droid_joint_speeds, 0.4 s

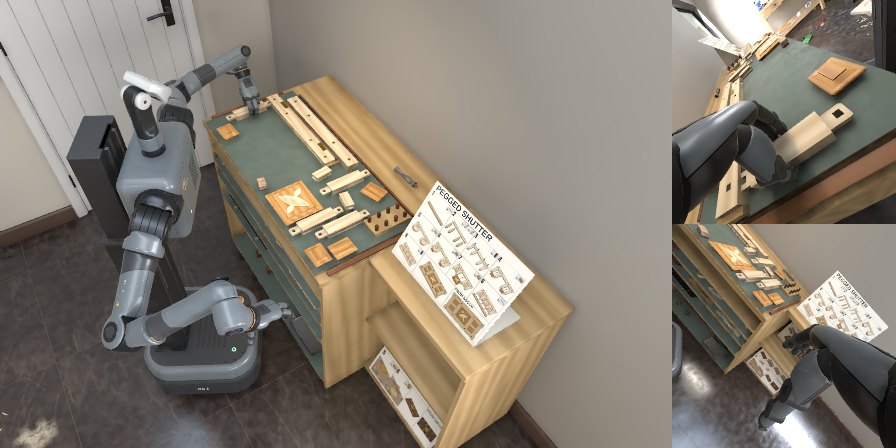R joints -21 56 46 125 97 -94 -34, 373 -450 1005, 1 -1 -100, 70 72 0, 96, tips 17 -13 122, 29 106 123, 6 107 125, -18 107 121. L joints -28 66 40 68 105 -101 -100, 233 682 861, 1 -1 -100, -49 87 -2, 36, tips 17 -19 123, 26 -72 124, 6 -72 124, -14 -43 57. Torso joints 627. Base. Camera 533 -1190 2294, 2 65 -76, 100 -4 0

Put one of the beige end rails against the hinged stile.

[0.00, 0.00, 0.00, 0.01, 0.00, 0.00, 0.00, 0.00, 0.000, 0.000, 0.000, 0.000, 0.000, 0.000, 0.000, 0.000, 0.000, 0.000, 0.000, 0.000, 0.39, 0.13, -0.26, -0.37, -0.07, -0.04, -0.09, 0.78, 0.000, 0.000, 0.000, 0.000, 0.000, 0.000, 0.000, 0.000, 0.000, 0.000, 0.000, 0.000, 0.000, 0.000, 0.000, 0.000]
